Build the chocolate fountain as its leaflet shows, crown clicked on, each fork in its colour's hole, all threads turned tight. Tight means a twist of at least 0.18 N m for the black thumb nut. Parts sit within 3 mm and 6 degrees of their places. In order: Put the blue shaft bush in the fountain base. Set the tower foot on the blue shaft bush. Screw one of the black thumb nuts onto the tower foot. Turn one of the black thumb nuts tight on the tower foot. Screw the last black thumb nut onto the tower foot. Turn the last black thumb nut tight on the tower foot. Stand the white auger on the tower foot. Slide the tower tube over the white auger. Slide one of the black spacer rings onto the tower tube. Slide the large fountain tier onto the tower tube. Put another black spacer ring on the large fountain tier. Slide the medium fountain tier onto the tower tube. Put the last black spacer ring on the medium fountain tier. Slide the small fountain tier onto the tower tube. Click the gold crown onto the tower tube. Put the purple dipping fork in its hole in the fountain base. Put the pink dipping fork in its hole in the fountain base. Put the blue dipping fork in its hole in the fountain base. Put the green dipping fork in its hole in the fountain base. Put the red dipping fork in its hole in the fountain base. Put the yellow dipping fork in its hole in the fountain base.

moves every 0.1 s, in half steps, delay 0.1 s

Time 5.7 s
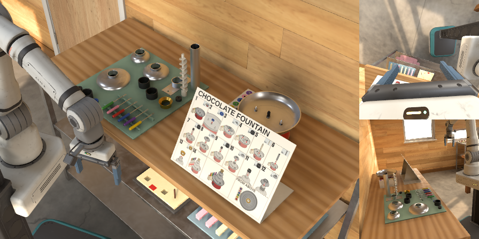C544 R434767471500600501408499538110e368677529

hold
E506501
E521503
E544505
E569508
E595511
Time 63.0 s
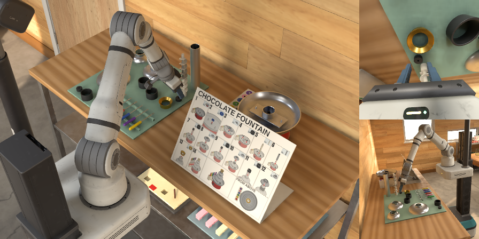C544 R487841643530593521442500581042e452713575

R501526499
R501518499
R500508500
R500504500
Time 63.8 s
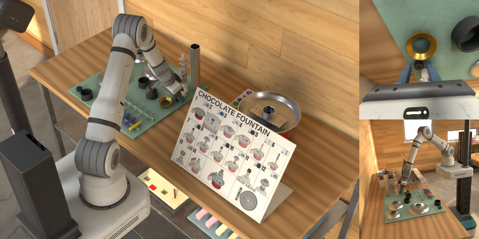C544 R487846643531593522442500581042e453717577

hold
hold
hold
hold
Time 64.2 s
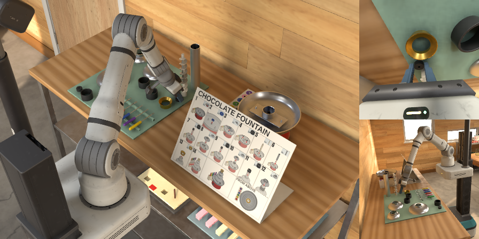C544 R487846643531592522442500581027e453717577

hold
R500500500500500500494
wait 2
R499492499
R499482499
R499460496
R497440489
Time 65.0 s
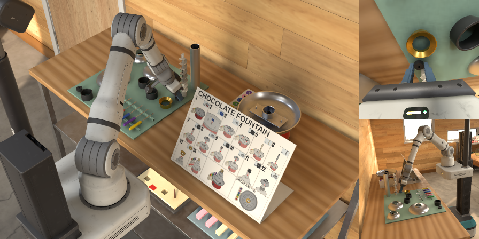C544 R487844643531592522442500581026e452716576

R492416477
R487400467499496501500
R485386459499488501500
R483380452500482500500
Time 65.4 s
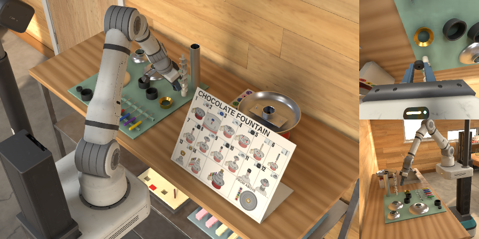C544 R485824637530593523440500580026e449703566

R482378450500474500500
R480378449499466499500
R480378449497462500500
R482380450499460501500
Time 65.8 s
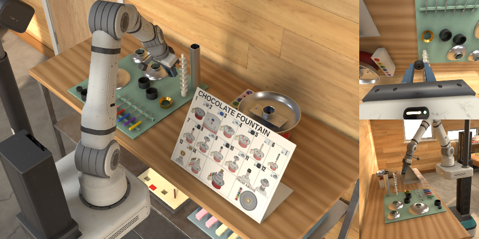C544 R481797626525592529424500565026e444686544

R487386450500458500500
R500396449499458499500
R528420446497460500500
R558448445499460501500
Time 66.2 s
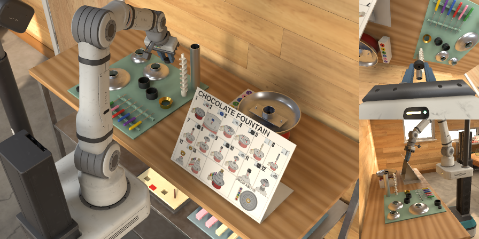C544 R480774615515593535408500538026e438677521

R588476444500458500500
R606492442499458499500
R615500440499460499500
R616502438499460499500
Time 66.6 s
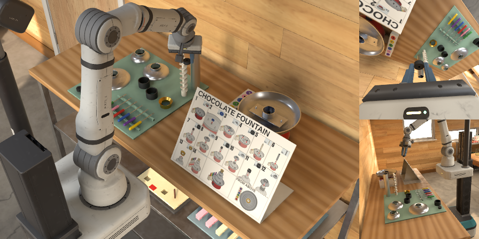C544 R499769603502593538400499509026e442676516

R615502437500458497500
R615500440500458497500
R613502441497458497500
R610510447497460497500
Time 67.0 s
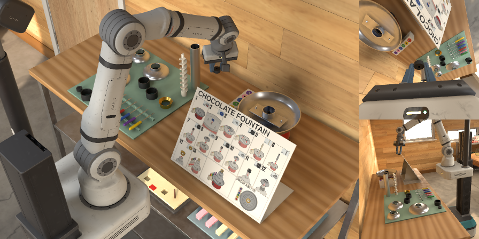C544 R525769590491592537403500477026e456680519

R598526465499460499500
R583546488500462500500
R566574519500468500500
R552594541500474497500
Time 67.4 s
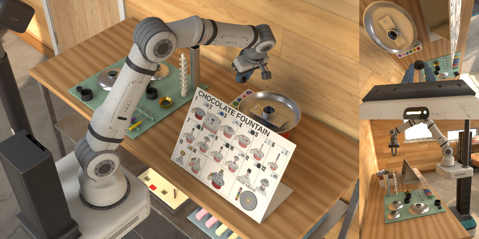C544 R545776584481593533413499450026e476690524

R545606554500484497500
R542608560500492500500
R539606560
R535600555501500499500
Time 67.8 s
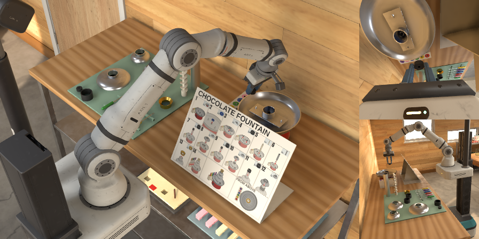C544 R555799596477593530420499440026e493706535

R525580542
R518558530
R510534516
R503516506
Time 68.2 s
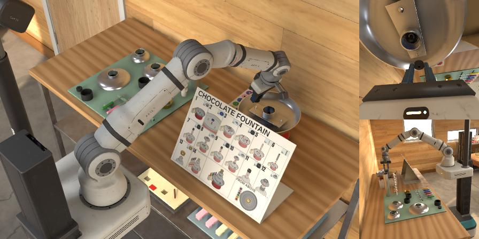C544 R561815604477593530420500440026e501721542

hold
hold
R500500500
hold
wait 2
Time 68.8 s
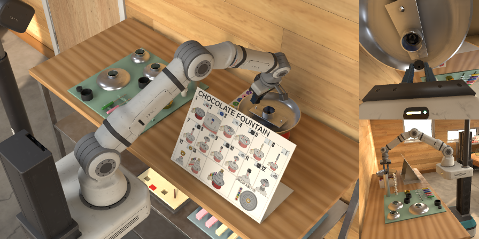C544 R561816604478593530419500441026e502722543

hold
R500502500
R497506500
R497508500
R497508500
R499510501
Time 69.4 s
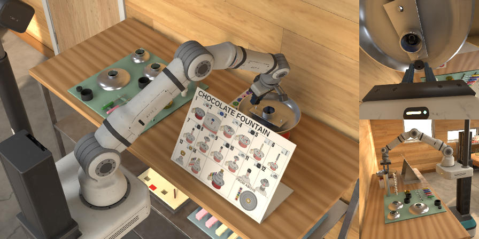C544 R561818604478593530419500441026e502722543

R499510501
R497510500
R497508500
R500508500
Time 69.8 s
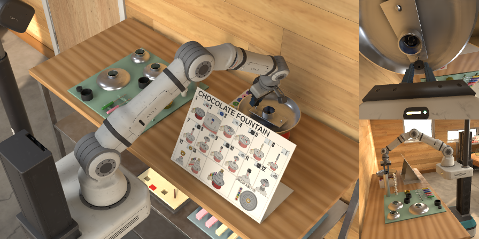C544 R560820605478593530420500441026e502723544

R500510500
R499510499
R499512499
R499516499
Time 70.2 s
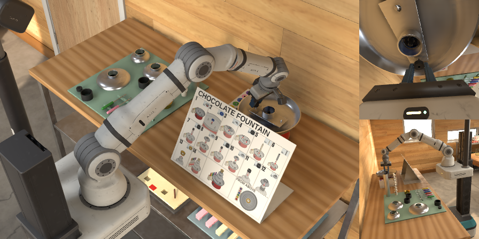C544 R560821605478593531419501441026e503724544

R500500500500500500500
hold
hold
hold
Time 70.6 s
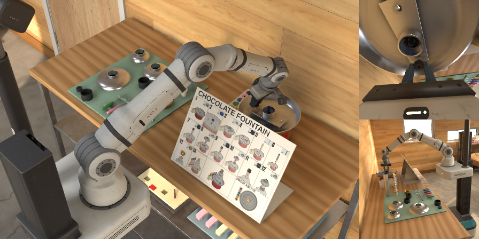C544 R560821605478593531419501441026e503724544

hold
hold
R497500500499500501500
R497498500
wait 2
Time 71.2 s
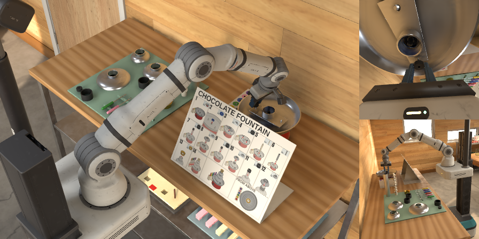C544 R560821605478593530419500441026e503724544

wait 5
R501500499
hold
R504502499
R504506499
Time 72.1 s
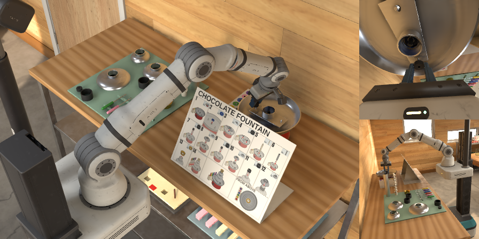C544 R560821605478593530419500441026e503724544

R501508499
R501512499
R501516499
R500500500
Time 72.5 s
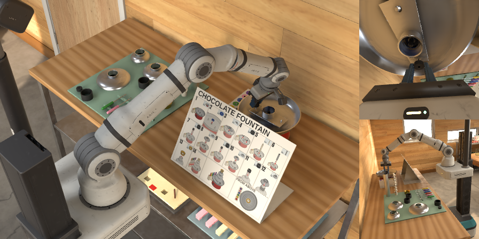C544 R560821605478592531420500441026e503724544

hold
hold
hold
hold
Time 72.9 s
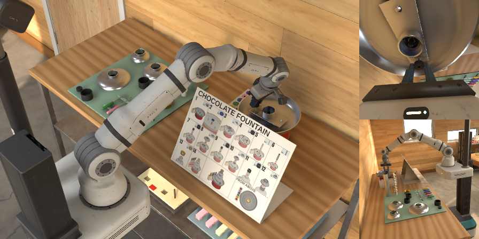C544 R560821605477593530419500441026e503724544

hold
R501498499
R501494499
hold
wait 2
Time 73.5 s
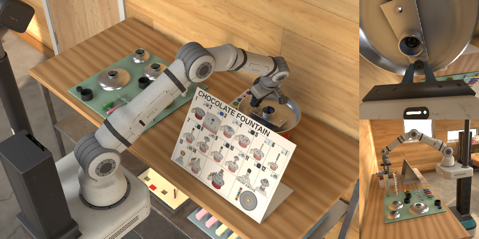C544 R561821604478593530419500441026e503724544

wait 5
R497502500
R497504500
R497508500
R499510499
R499512499
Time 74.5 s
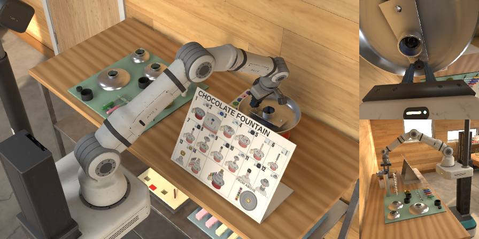C544 R560821605478593530419500441026e503724544

R499516499
R500500500
hold
hold
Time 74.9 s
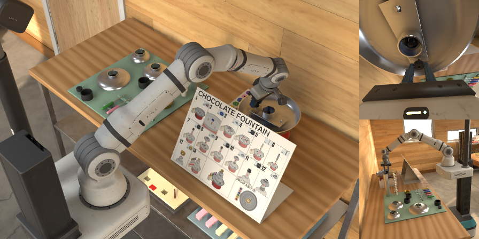C544 R560821604478593531419500441026e503724544

hold
hold
hold
R499498499
R499494499
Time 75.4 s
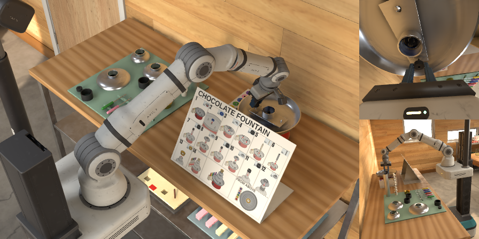C544 R560821605478593530419500441026e503724544

hold
hold
hold
hold
hold
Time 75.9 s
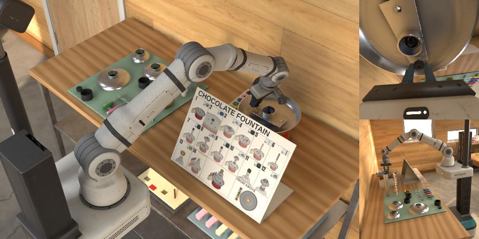C544 R560821604478593530419500441026e503724544

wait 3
R503500500
R504504501
R503508500
R500510500
R500510500
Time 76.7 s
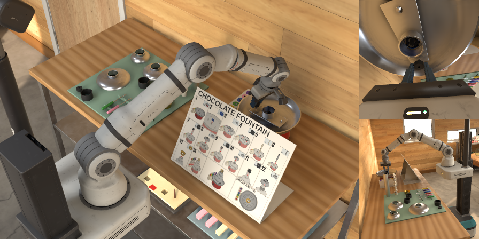C544 R561821605478593530420500441026e503725544

R500512500
R500508500
R499506501
hold
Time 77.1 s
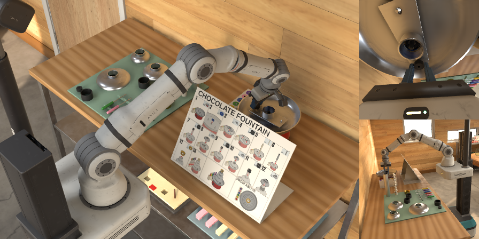C544 R561823604477593530420500441026e504726544

hold
R500500500
hold
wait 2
R500500500500500500512
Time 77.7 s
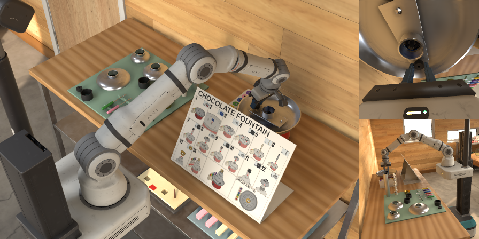C544 R561823604477593530419500441026e504726544

hold
hold
hold
hold
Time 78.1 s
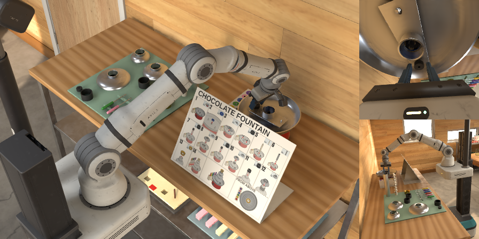C544 R561823604477593530419500441038e504726544

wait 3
R500502500496500496500
R500504500489500491500
R499502499480500486500
R500500497473498479500
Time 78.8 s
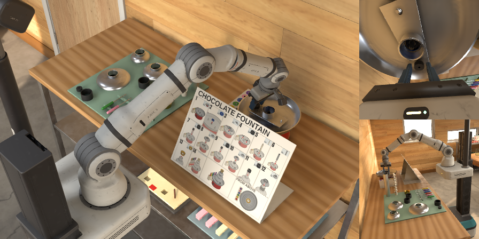C544 R561824604480594527419500441038e503725545

R500498497470486476500
R500498497472470474500
R501500499480448480500
R500500500489426489500
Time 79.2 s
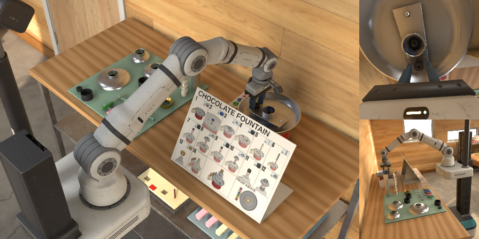C544 R561824604496600506427501432038e497723550

R500502500494408494500
R499502499497398497500
R499500499499404499500
R501498499500418500500
